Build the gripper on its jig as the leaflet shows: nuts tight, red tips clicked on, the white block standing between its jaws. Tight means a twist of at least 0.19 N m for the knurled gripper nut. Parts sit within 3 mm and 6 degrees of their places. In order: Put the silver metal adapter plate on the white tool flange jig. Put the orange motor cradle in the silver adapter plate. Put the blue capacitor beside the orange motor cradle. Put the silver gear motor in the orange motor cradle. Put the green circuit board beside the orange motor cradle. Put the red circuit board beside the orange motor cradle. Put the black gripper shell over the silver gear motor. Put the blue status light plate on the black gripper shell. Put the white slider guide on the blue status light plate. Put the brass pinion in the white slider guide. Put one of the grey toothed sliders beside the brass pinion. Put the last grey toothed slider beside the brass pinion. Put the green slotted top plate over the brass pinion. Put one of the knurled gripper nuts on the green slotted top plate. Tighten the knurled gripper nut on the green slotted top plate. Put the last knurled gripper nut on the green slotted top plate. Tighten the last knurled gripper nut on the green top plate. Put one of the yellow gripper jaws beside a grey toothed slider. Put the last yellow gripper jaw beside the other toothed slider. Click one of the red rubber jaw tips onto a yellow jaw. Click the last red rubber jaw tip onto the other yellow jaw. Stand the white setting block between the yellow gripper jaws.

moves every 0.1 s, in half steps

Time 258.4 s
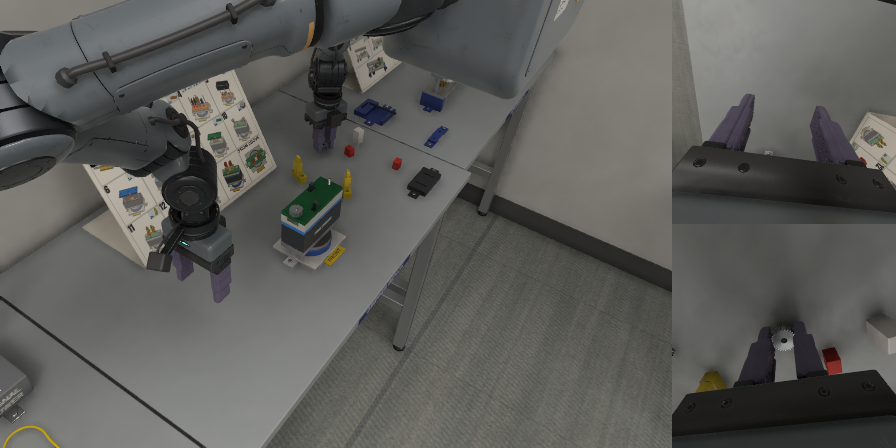C544 R512710538500600500582500558024e553580550 L464674389500600500415500553065e445559332

R503434480500484500500
R502424459498464499500
R503428434499440497500e499462516
R504438413501420498500e489472507
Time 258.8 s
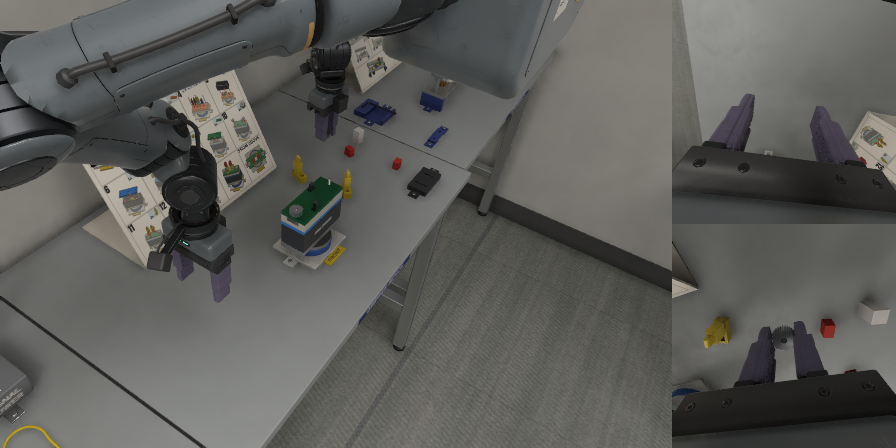C544 R512694527500600500557500582024e555570555 L464674389500600500415500553065e445559332

R504452402500412500500
R503460396498410499500e461490487
R503464396498410499500e458500481
R504464394500412500500e446498474
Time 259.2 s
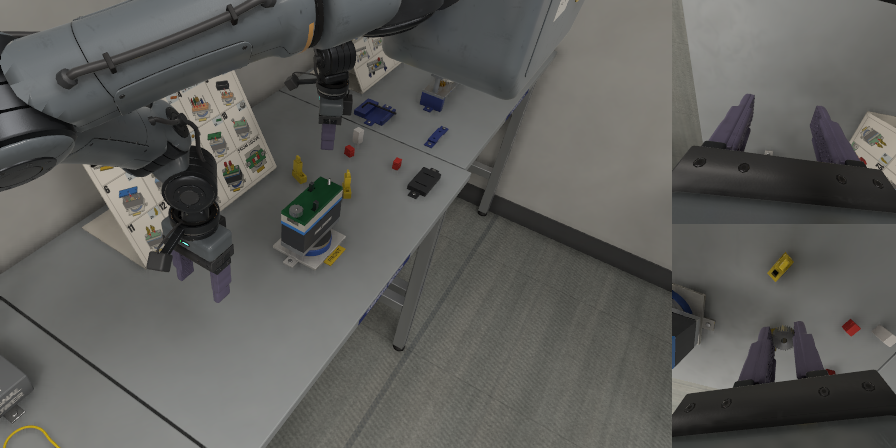C544 R513685505500600500491500600024e548568553 L464674389500600500415500553065e445559332

R504464394500412500500
R503464396500412500500
R503464396500412500500
R504466402501422498500
